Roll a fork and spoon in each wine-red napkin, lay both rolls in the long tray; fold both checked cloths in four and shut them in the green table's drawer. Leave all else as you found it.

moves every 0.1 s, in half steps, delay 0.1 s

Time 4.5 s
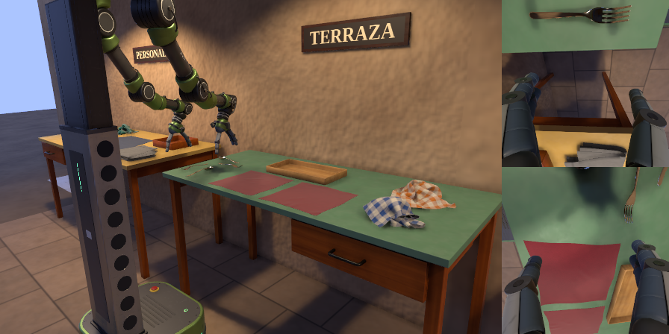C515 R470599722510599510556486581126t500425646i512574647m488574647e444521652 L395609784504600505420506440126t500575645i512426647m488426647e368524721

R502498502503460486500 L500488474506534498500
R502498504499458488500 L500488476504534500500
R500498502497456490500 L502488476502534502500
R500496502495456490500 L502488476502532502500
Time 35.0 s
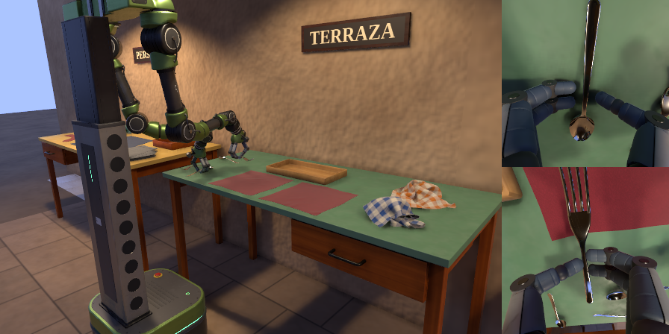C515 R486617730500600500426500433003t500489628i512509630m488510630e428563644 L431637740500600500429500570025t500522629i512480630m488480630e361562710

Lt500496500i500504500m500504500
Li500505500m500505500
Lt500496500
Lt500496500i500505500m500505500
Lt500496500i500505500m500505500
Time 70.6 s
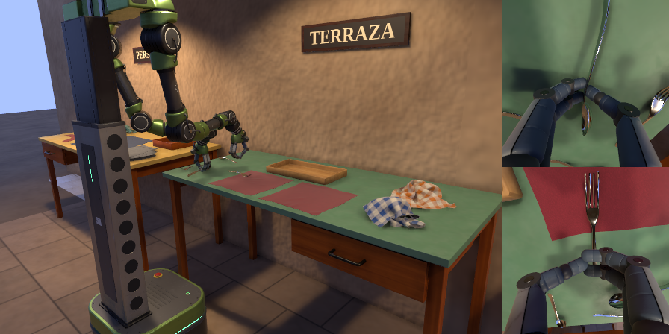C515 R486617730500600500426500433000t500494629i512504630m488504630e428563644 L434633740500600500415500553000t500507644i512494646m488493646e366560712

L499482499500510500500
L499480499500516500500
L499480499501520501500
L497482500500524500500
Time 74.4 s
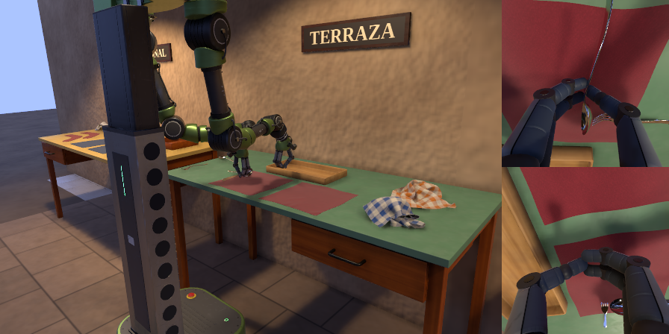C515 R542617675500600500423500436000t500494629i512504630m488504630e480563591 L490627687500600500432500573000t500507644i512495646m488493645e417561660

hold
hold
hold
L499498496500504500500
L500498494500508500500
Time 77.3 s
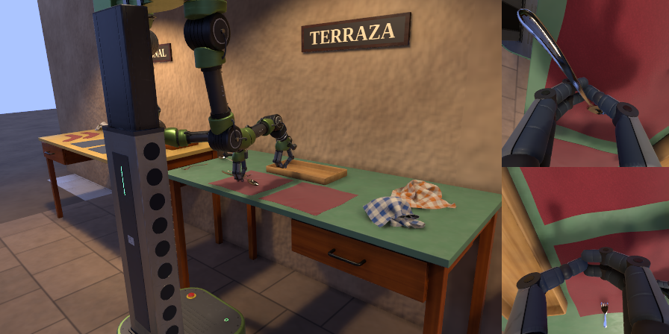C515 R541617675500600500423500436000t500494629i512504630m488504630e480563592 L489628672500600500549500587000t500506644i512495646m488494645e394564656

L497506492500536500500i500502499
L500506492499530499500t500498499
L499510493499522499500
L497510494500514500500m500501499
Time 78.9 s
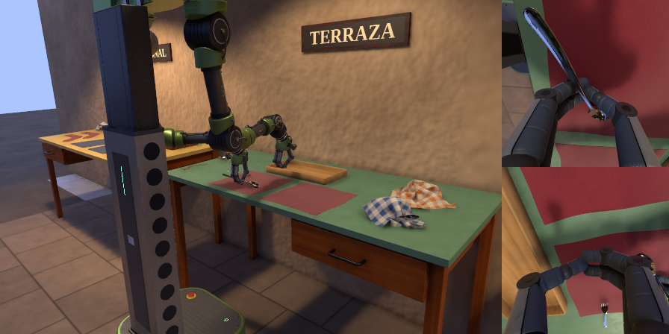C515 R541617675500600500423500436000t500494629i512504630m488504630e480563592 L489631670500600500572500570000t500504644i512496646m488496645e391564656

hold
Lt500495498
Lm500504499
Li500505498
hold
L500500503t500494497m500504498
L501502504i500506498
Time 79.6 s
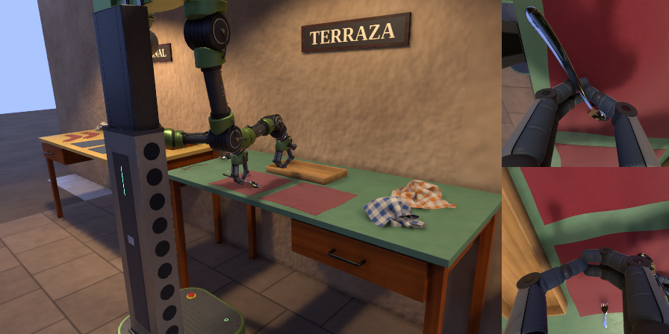C515 R541617675500600500423500436000t500494629i512504630m488504630e480563592 L489631670500600500572500570000t500504644i512497646m488496646e391564656

L504502507
L507504510
L507504513
L507504513
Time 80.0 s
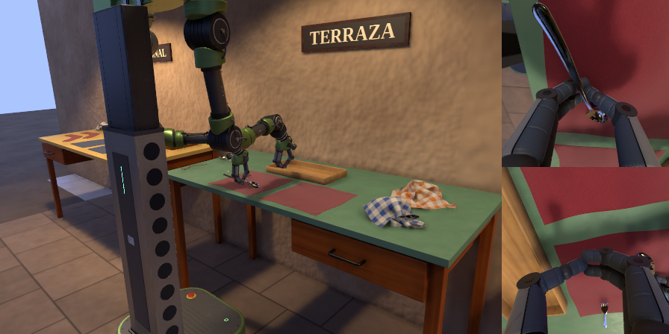C515 R541617675500600500423500436000t500494629i512504630m488504630e480563592 L490631671500600499572500570000t500504644i512497646m488496646e391564656

L507504513
L507504513
L507506513
L507504513
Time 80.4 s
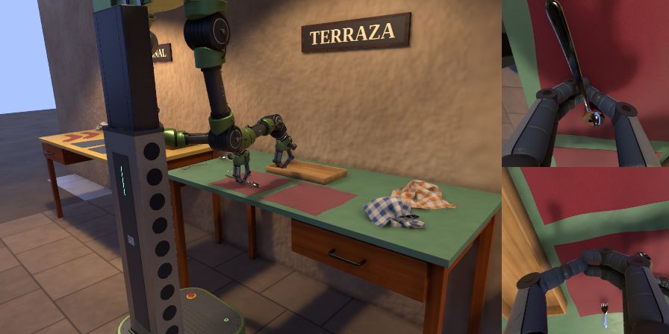C515 R541617675500600500423500436000t500494629i512504630m488504630e480563592 L491632673500600499572500570000t500504644i512497646m488496646e393564656

L507504510
L506504508
L504504507
hold
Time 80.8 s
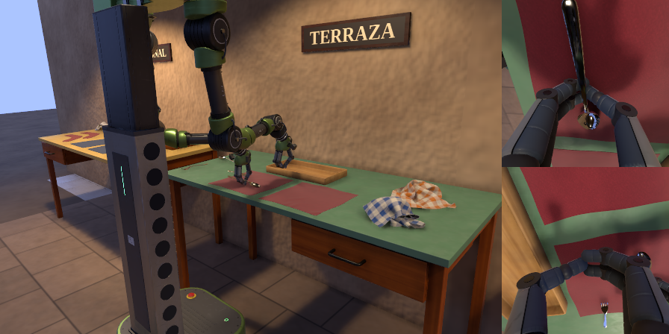C515 R541617675500600500423500436000t500494629i512504630m488504630e480563592 L493633675500600499572500570000t500504644i512497646m488496646e395564656

hold
hold
hold
hold
hold
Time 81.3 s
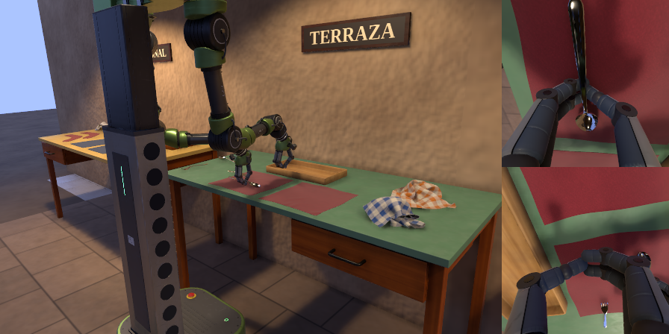C515 R541617675500600500423500436000t500494629i512504630m488504630e480563592 L493633676500600500572500570000t500504644i512497646m488496646e395564657

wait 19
L500500500
L500500503
L503500506
L504500507
L504500507
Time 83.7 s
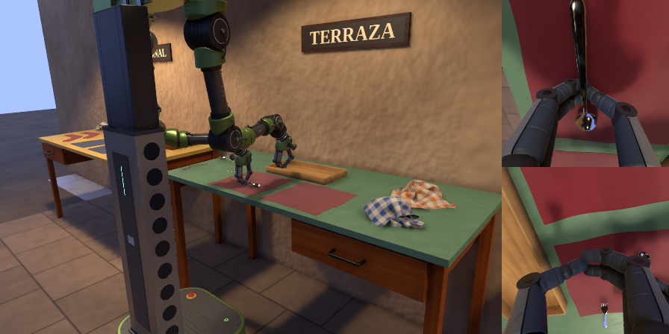C515 R541617675500600500423500436000t500494629i512504630m488504630e480563592 L493634677500600500572500570000t500504644i512497646m488496646e395564657

hold
hold
hold
hold
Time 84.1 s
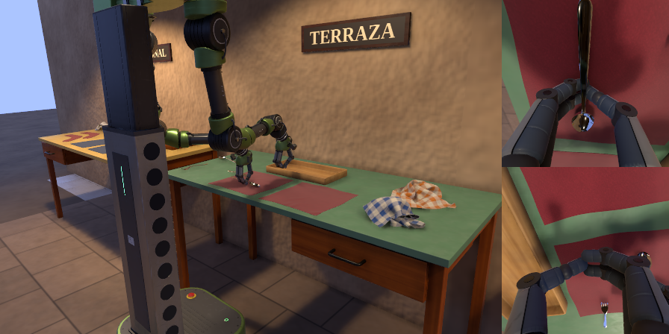C515 R541617675500600500423500436000t500494629i512504630m488504630e480563592 L494634678500600499571500570000t500504644i512497646m488496646e396564657

Lt500496498i500503498m500502499
Lt500504500i500495500m500495500
Lt500514501i500486500m500487501
Lt500516501i500484500m500485501
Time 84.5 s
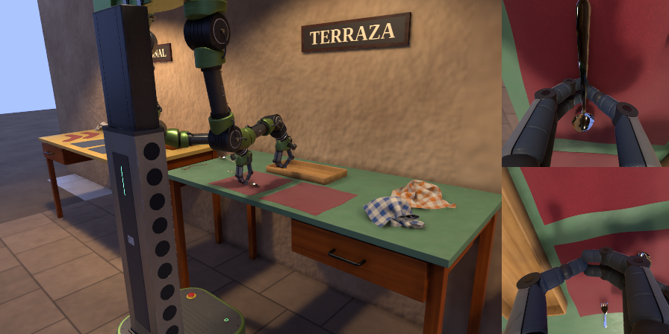C515 R541617675500600500423500436000t500494629i512504630m488504630e480563592 L494634678500600500572500570000t500506644i512495646m488494645e396564657

L500498500i500488501
hold
hold
hold
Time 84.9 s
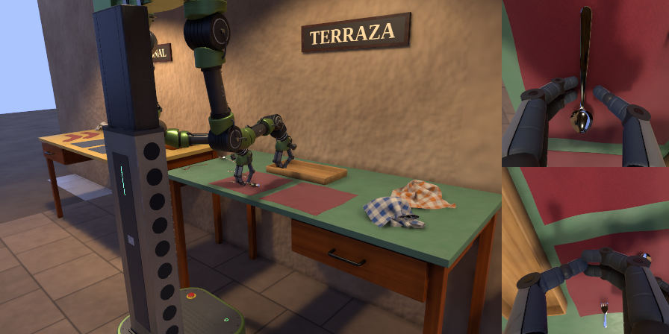C515 R541617675500600500423500436000t500494629i512504630m488504630e480563592 L494634678500600500572500570022t500520645i512481647m488481647e396564657

Li500499500
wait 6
L499492499
L499482499
L497468500
L496454504
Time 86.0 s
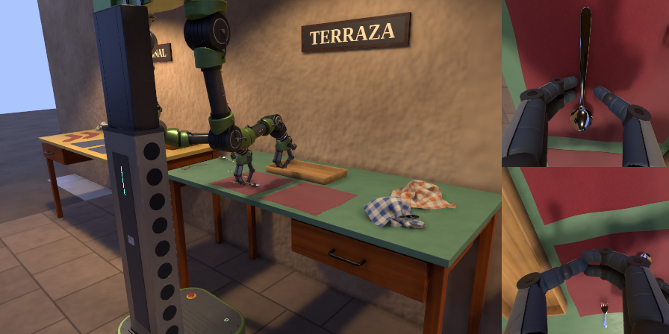C515 R541617675500600500423500436000t500494629i512504630m488504630e480563592 L494632678500600500572500570023t500521645i512480647m488480647e396564657

L493448516
L490448527500498500500
L486458545
L480470559
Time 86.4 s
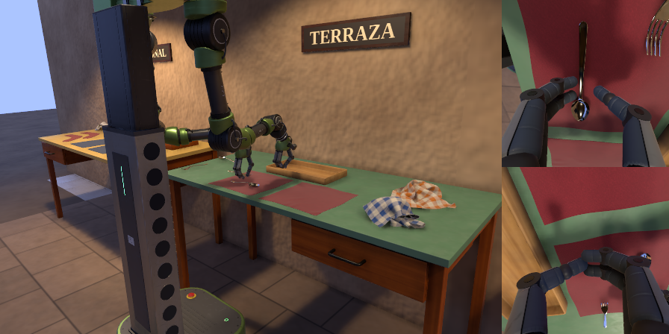C515 R541617675500600500423500436000t500494629i512504630m488504630e480563592 L493624680500600499571500570023t500521645i512480647m488480647e395564657

L476482572501496501500
L475488579
L473492583500496500500
L473494586501496499500
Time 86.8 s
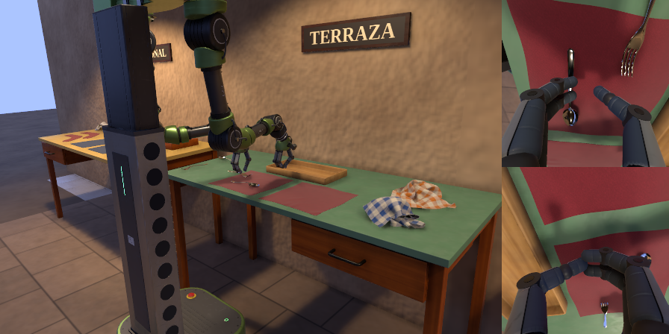C515 R541617675500600500423500436000t500494629i512504630m488504630e480563592 L490621692500600500570500571023t500521645i512480647m488480647e394564657

L475496585501496499500
L475500585
L476504583501496501500
L477508585
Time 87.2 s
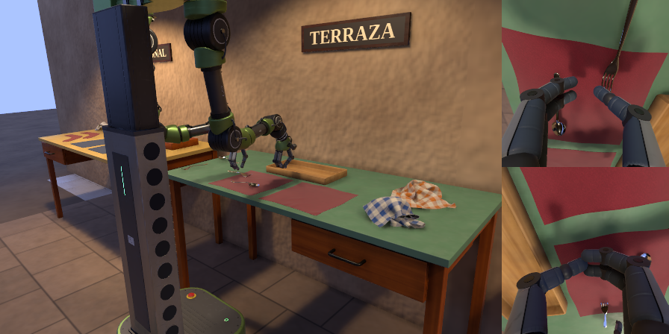C515 R541617675500600500423500436000t500494629i512504630m488504630e480563591 L486621706500600500569500573023t500521645i512480647m488480647e395564657

L477512585500496500500
L479514583500496500500
L480514576
L483510565503496500500
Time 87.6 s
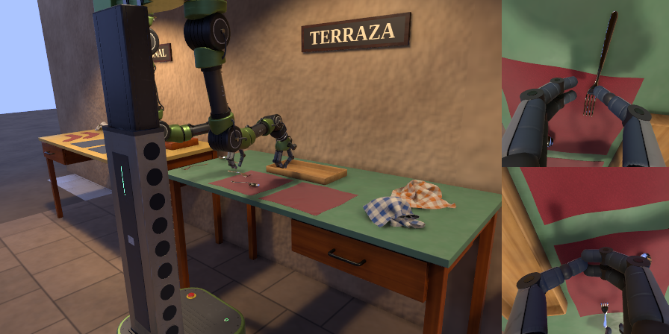C515 R541617675500600500423500436000t500494629i512504630m488504630e480563591 L483623720500600499567501574023t500521645i512480647m488480647e398564659

L485508550
L490506535
L494502520
hold
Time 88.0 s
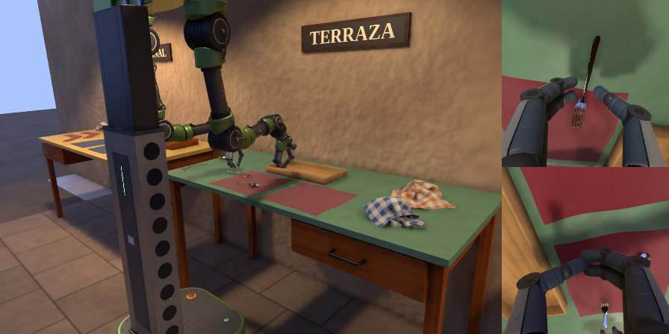C515 R541617675500600500423500436000t500494629i512504630m488504630e480563591 L481625728500600500566500575023t500521645i512480647m488480647e400564662

hold
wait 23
L500504497
L503510494500502500500
L507518490500506500500
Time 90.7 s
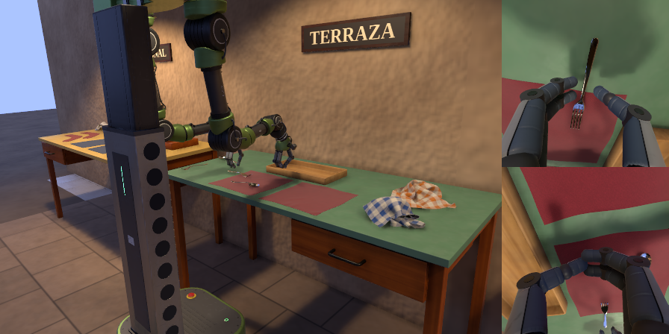C515 R541617675500600500423500436000t500494629i512504630m488504630e480563591 L480625729500600500566500575023t500521645i512480647m488480647e401564662

L511524489500508500500
L510528490500508500500
L507530490
L503528494
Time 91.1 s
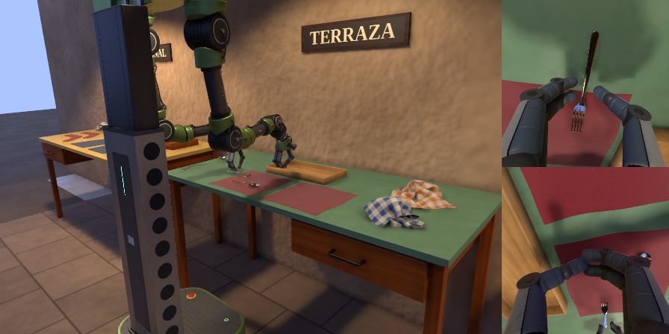C515 R541617675500600500423500436000t500494629i512504630m488504630e480563591 L482629728500600500569500573023t500521645i512480647m488480647e401564663

L501524496499502499500
L500520497
L499514499
L500508500
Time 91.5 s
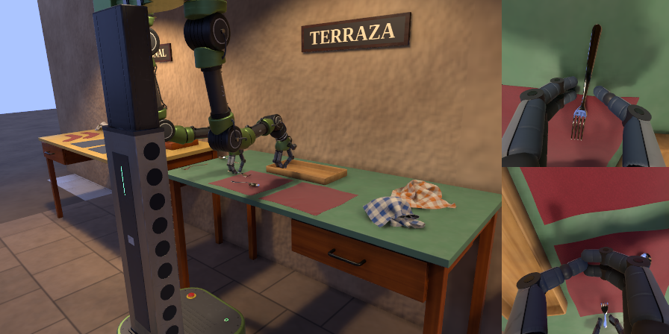C515 R541617675500600500423500436000t500494629i512504630m488504630e480563591 L483633727500600500570500572023t500521645i512480647m488480647e402564663

hold
hold
L499502499
hold
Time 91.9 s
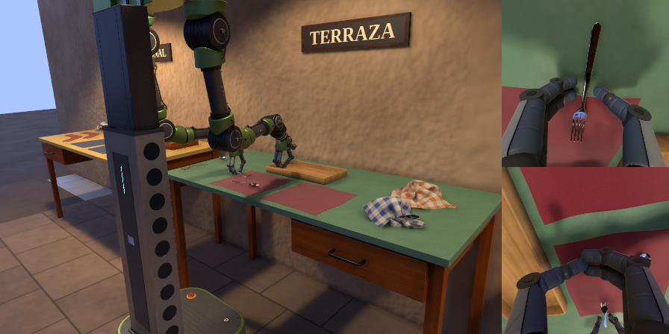C515 R541617675500600500423500436000t500494629i512504630m488504630e480563591 L483634727500600500570500572024t500521645i512480646m488480647e402564663

hold
Lt500497500i500504500m500504500
Lt500496500i500505500m500505500
hold
Lt500496500i500505500m500505500
Lt500496500i500505500m500505500
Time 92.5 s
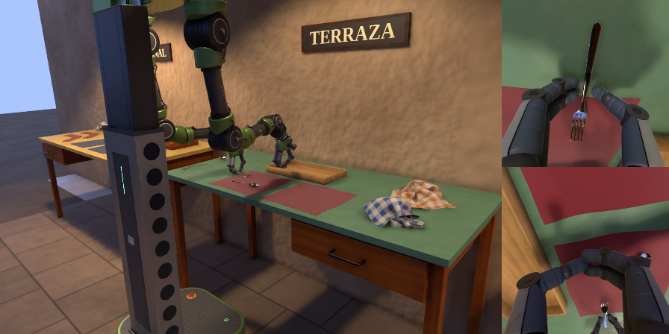C515 R541617675500600500423500436000t500494629i512504630m488504630e480563592 L483634727500600500570500572017t500517645i512483646m488483647e402564663

Li500505500m500505500
Lt500496500i500505500m500505500
Lt500496500i500505500m500505500
Lt500496500i500505500m500505500
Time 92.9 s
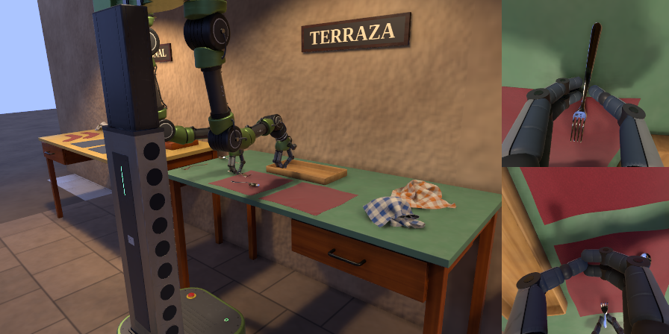C515 R541617675500600500423500436000t500494629i512504630m488504630e480563592 L483634727500600500570500572008t500513645i512488646m488488647e402564663

Lt500501500i500505500m500500499
Lt500498499i500502499m500503499
Lt500494498i500504498m500506498
Lt500490496i500507497m500508497
hold
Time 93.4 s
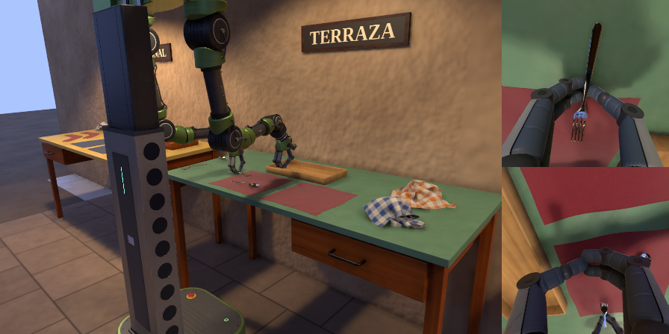C515 R541617675500600500423500436000t500494629i512504630m488504630e480563592 L483634727500600500570500572004t500512645i512491647m488490647e402564663

hold
hold
Lt500492497
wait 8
L497500497
L497496497
L497488497
L499482499
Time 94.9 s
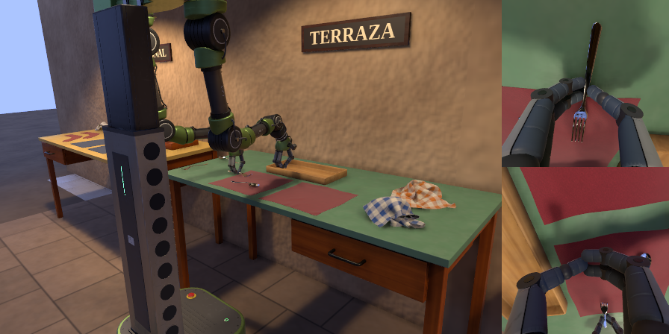C515 R541617675500600500423500436000t500494629i512504630m488504630e480563591 L483634727500600500570500572003t500511645i512491646m488491646e402564663

L499476499
L499476499t500498499i500502499m500504499
L499480499t500500501
L499484499t500499500i500501500m500501500
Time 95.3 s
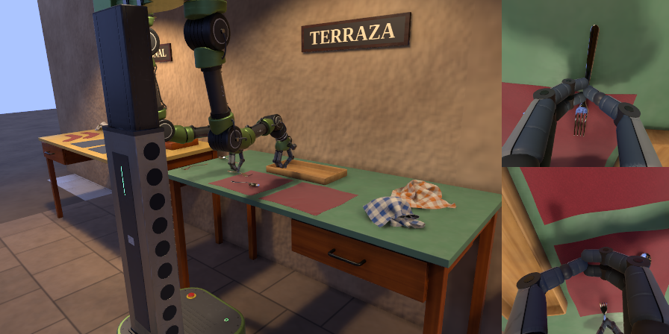C515 R541617675500600500423500436000t500494629i512504630m488504630e480563591 L483630727500600500570500572000t500506643i512496645m488495645e401564663

Lt500500503i500501502m500501502
Lt500501502i500498502m500498502
Lt500499500i500501500m500501500
Lt500494497i500505498m500506498
Lt500492496i500507497m500508497
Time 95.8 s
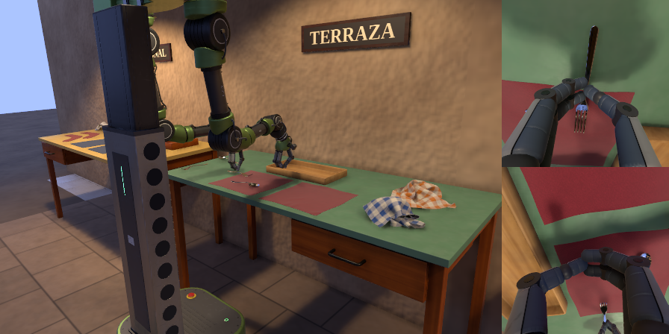C515 R541617675500600500423500436000t500494629i512504630m488504630e480563591 L483629727500600499570500572000t500506645i512495646m488495646e401564663

Lm500506498
Lt500499500i500501500m500501500
hold
hold
Li500502499m500502499
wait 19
R494498503 L493494501500498500500
R490498507t500498500i500502500m500502500 L484488504500494500500t500502500i500498500m500497500
R479498516500498500500t500492501i500509501m500509501 L470476510500488500500t500512501i500487501m500487501
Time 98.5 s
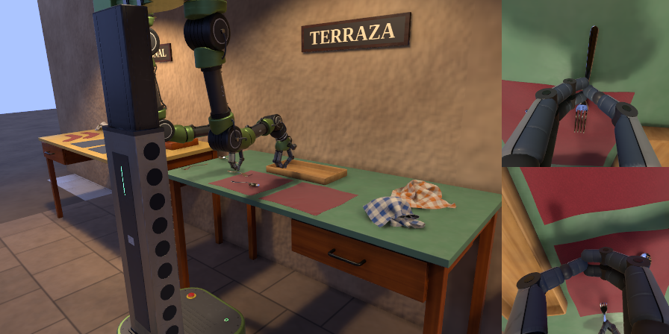C515 R541617675500600500423500436000t500494629i512504630m488504630e480563591 L482629727500600499570500572000t500505645i512496646m488496646e401564663

R472498523t500487501i500512500m500512500 L458468514500482500500t500518500i500481500m500482500
R460500534500496500500t500488500i500513500m500513500 L445460518500478500500t500519500i500480500m500481500
R453500541500496500500t500493500 L435456520501474501500i500487500m500487500
R445500547500496500500t500497500 L429458520501474501500
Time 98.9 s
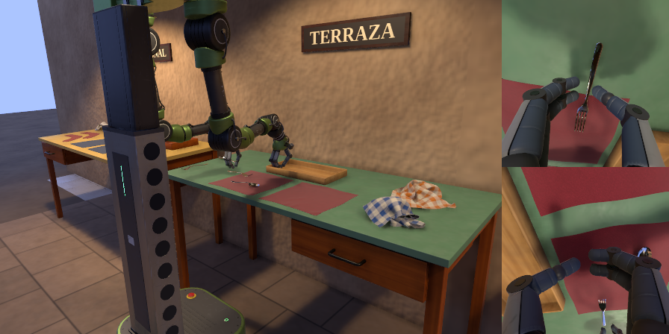C515 R537617678500600500424500435014t500483630i512514630m488514631e479563593 L477624729500600499563500577024t500521645i512480646m488481647e398564661

R441502551500496500500 L425464516501474501500
R435502554 L422474513500474500500
R431504558 L421482509500474500500
R428504561500498500500 L422486507500474500500
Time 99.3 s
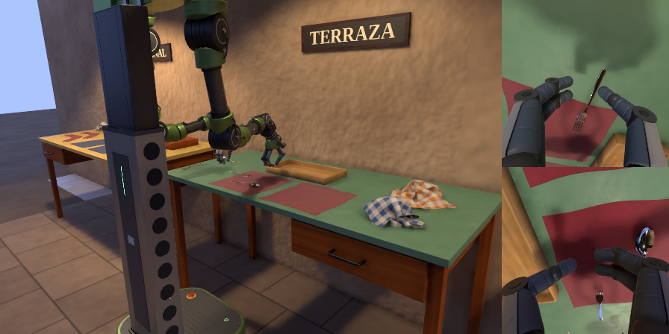C515 R528618686500600500426500433022t500480629i512519630m488519631e479562596 L465618732500600500551500586036t500527645i512474647m488474647e394564657

R428504561 L424488506501476501500
R428504561 L422490504501476501500
R428504561 L424490503501476501500
R427506562 L424490503500476500500
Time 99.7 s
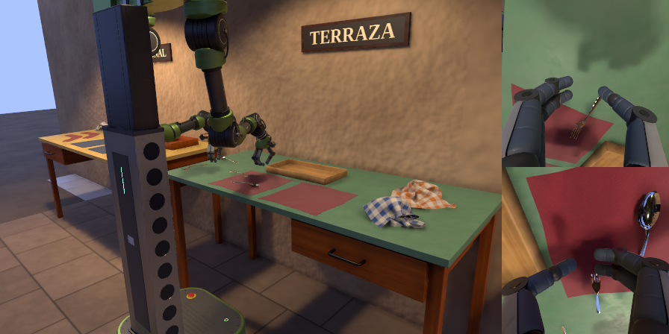C515 R517618697500600499426500433022t500480629i512519630m488519631e478561602 L453616733501600500539500592037t500528645i512474647m488474647e389564652

R427506562501498501500 L426490503500478500500
R428510561 L431492501500480500500
R429516559 L436494499499482501500
R431522558 L445496496500486503500
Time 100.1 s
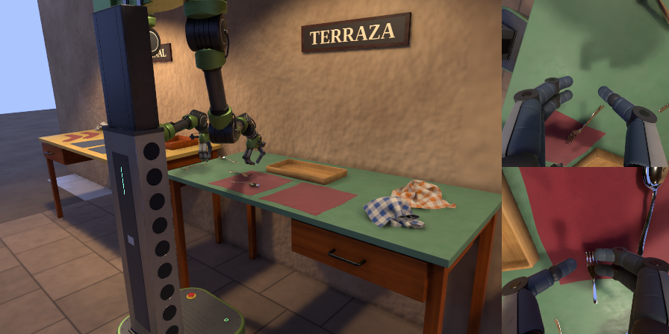C515 R505620707500600500427500432022t500480629i512519630m488519631e477559610 L441615734501600500527500596037t500528645i512474647m488474647e386564646

R431524558 L450498493501488501500
R432528559501498499500 L455498492501490501500
R432528557 L458498492500490500500
R439528552 L460498492500492500500
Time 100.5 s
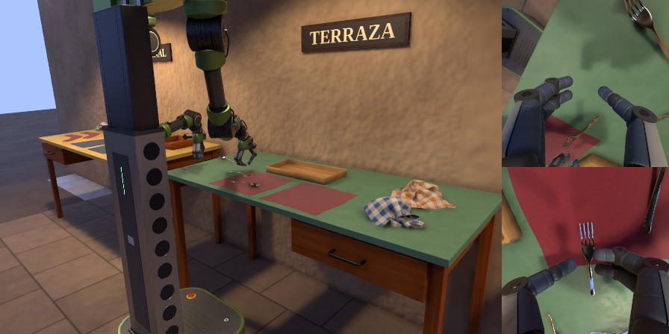C515 R494624717500600500427500432022t500480629i512519630m488519631e474555620 L432615734500600500519500598037t500528645i512474647m488474647e384563642

R446524545 L466498492500494500500
R458518534 L473498493500496500500
R472512523 L482498493500496500500
R483506511
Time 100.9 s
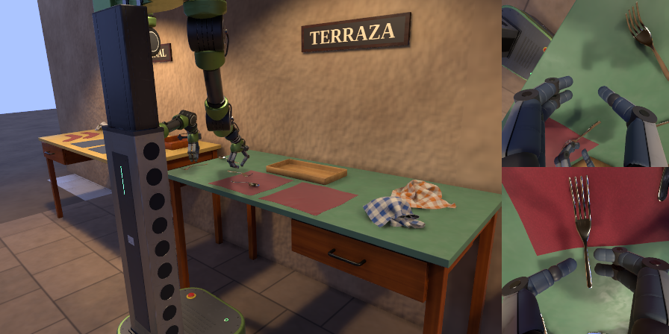C515 R485628725501600500427500432022t500480629i512519630m488519631e471549630 L426615733501600500516500599037t500528645i512474647m488474647e384562638

hold
hold
hold
hold
hold
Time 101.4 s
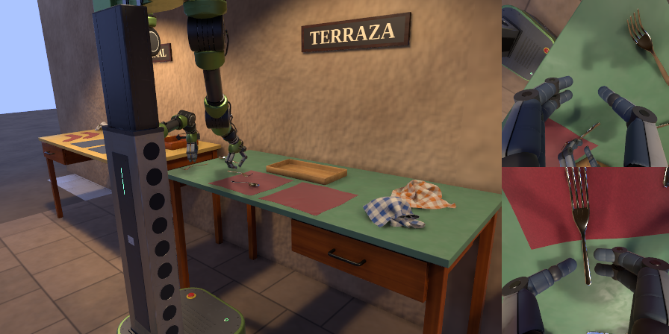C515 R483629727500600500427500431022t500480629i512519630m488519631e470547632 L425615732500600500514500599037t500528645i512474647m488474647e384562638

hold
R503498497
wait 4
R500506497
R500514497
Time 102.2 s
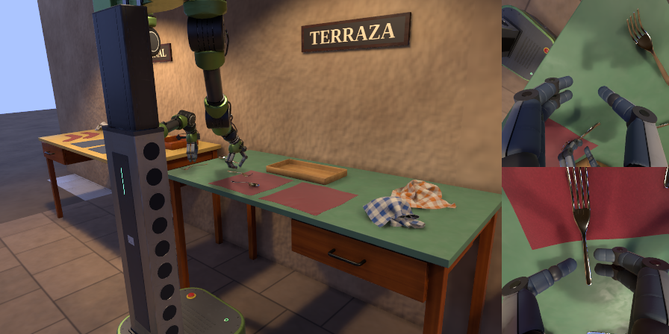C515 R483629727500600500427500431022t500480629i512519630m488519631e470547632 L425615732500600500514500599037t500528645i512474647m488474647e384562638

R500526497
R500534497
R500536497
R500532497
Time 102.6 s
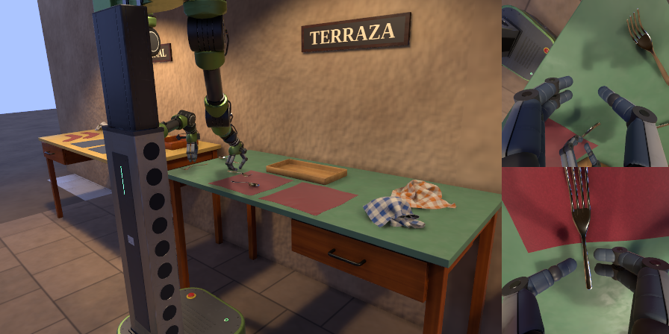C515 R483633727500600500427500431022t500480629i512519630m488519631e470546634 L425615732500600500514500599037t500528645i512474647m488474647e384562638

R499524499
R500516497 L501498496
R500510497
hold
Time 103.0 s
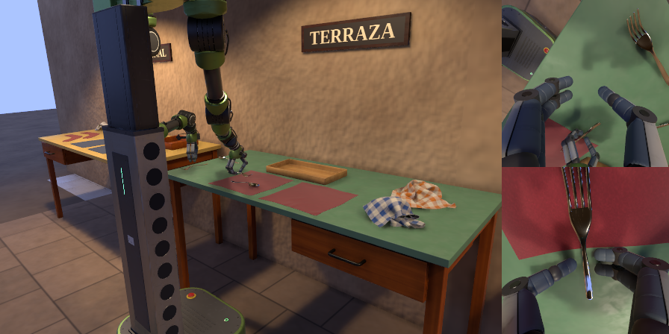C515 R483638727500600500427500431022t500480629i512519630m488519631e470544637 L425615732500600500514500599037t500528645i512474647m488474647e384562638

hold
Rt500499501
Rt500498501
hold
Rt500503501i500495500m500495500
hold
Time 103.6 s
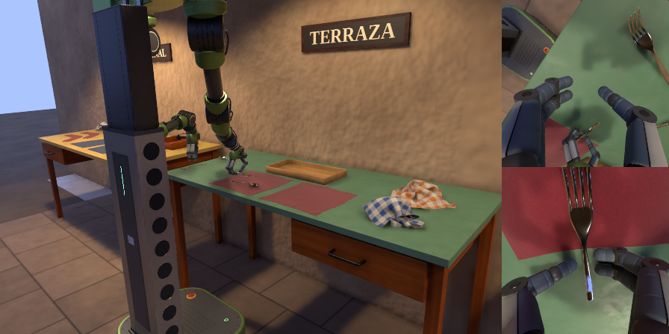C515 R483638727501600500427501432021t500481628i512519630m488519631e470543638 L425615732500600500514500599037t500528645i512474647m488474647e383562638

Rt500504501i500495500m500495500
Rt500504501i500495500m500495500
Rt500504501i500495500m500495500
Rt500504501i500495500m500495500
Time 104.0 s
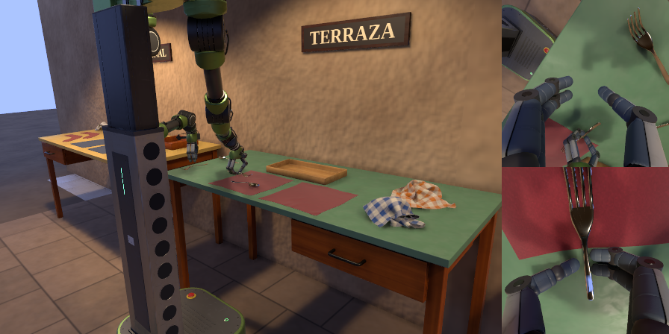C515 R483638727501600500427501431011t500485629i512513631m488514631e470543638 L425615732500600500514500599037t500528645i512474647m488474647e383562638

Rt500504501i500495500m500495500
Rt500499501i500499500m500495500
Rt500501499i500499499m500499499
Rt500503498i500497498m500498498
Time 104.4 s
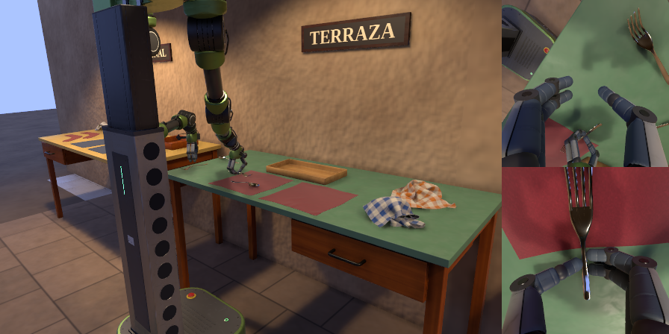C515 R483638727501600500427501431005t500487629i512510631m488509632e470543638 L425615732500600500514500599037t500528645i512474647m488474647e383562638

Rt500506497i500496497m500497497
hold
hold
Rt500504498
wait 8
R500496494
R500492494
